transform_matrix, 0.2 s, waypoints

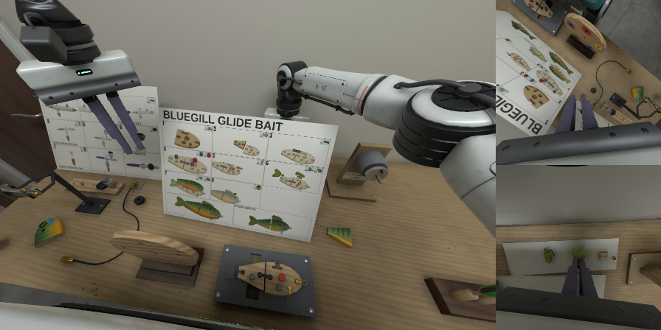R 583 -58 58, -9 -5 -99, -20 -98 7, 6. L 401 295 227, 0 0 -100, -70 72 0, 13. Base. Head 7 46. Camera 150 10 458, 69 8 -72, 12 -99 0
right matrix: 0.976 -0.199 -0.090 0.583 -0.204 -0.978 -0.048 -0.058 -0.078 0.065 -0.995 0.058; gripper: 0.006
left matrix: -0.718 -0.696 -0.004 0.401 -0.696 0.718 0.002 0.295 0.001 0.004 -1.000 0.227; gripper: 0.013
base: 0.000 0.000 0.000
head: 0.121 0.803

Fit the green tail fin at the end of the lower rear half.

right matrix: 0.974 -0.207 -0.087 0.582 -0.212 -0.976 -0.046 -0.058 -0.076 0.063 -0.995 0.097; gripper: 0.007
left matrix: -0.726 -0.688 -0.002 0.401 -0.688 0.726 0.002 0.295 0.000 0.002 -1.000 0.227
base: 0.000 0.000 0.001
head: 0.119 0.804
